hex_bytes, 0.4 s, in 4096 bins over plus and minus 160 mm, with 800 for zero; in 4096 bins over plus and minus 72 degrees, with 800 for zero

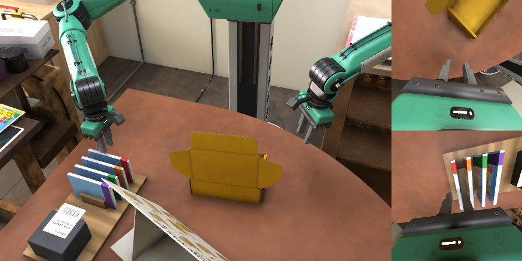R -334 854 901, 0 100 0, -39 0 -92, 25. L 257 809 859, -16 99 3, -29 -8 95, 32. Base. Camera 1011, -5 67 74, 100 7 0

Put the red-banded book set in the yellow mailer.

7FD8328CB7FF80E7F2C5F800800800800800800B5B800800800
